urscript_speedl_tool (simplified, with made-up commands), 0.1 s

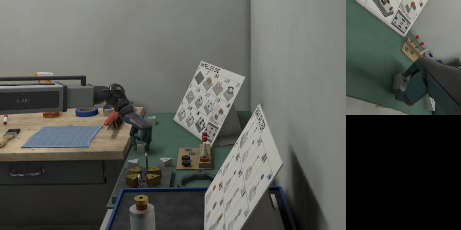R -146 650 1808, -5 98 -20, 96 -1 -28, 15, tips 15 21 122, 16 67 123, 6 36 85, -8 31 77, -18 32 69. Base. Camera 1573, -1 28 96, 100 4 0

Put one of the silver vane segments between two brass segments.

speedl(in_tool([-0.007, 0.001, -0.011, 0.00, 0.00, 0.00]), a=5)
rq_move(254)
set_thumb([0.000, 0.000, 0.000])
set_index([0.000, 0.000, 0.000])
set_middle([0.000, -0.005, -0.014])
set_ring([0.000, -0.002, -0.014])
set_little([0.013, -0.004, -0.010])
set_base([0.000, 0.000, 0.00])
